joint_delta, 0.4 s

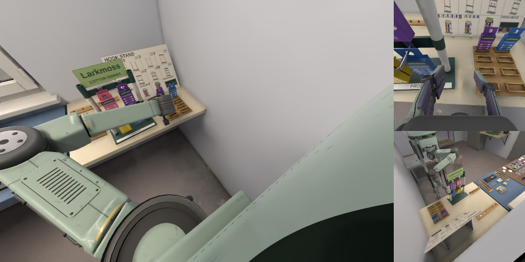R joints -37 101 99 121 136 77 83, 795 -153 109, 76 2 -65, 3 -100 1, 63. Torso joints 617. Base. Camera 219 -42 591, 53 -35 -77, -56 -83 0

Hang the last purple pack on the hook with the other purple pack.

R634485508309475459559500 B500500500
